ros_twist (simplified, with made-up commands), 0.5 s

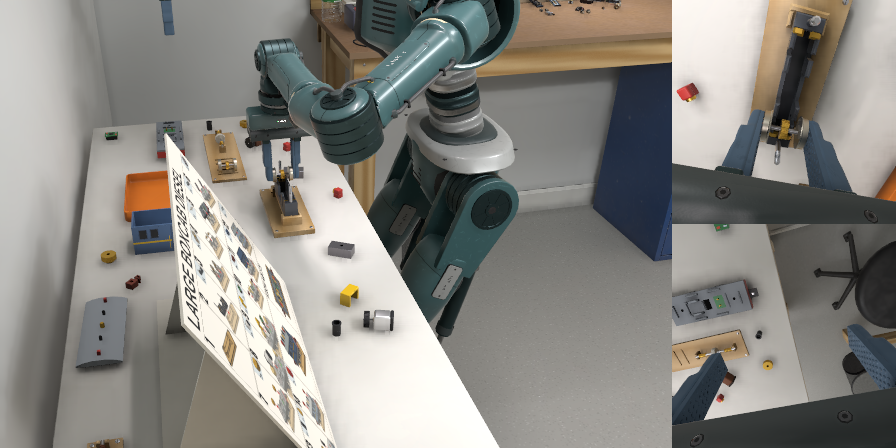R 498 -353 1080, 0 0 -100, 0 -100 0, 110. L 328 116 919, -1 0 -100, 100 1 -1, 36. Base. Camera 506 1295 1485, -20 -85 -49, -97 23 0

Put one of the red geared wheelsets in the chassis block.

right_twist: {linear: {x: 0.000, y: 0.000, z: 0.000}, angular: {x: 0.00, y: 0.00, z: 0.00}}
right_gripper: {position: 0.110}
left_twist: {linear: {x: 0.000, y: 0.001, z: -0.058}, angular: {x: 0.00, y: 0.00, z: 0.00}}
left_gripper: {position: 0.026}
cmd_vel: {linear: {x: 0.000, y: 0.000}, angular: {z: 0.000}}
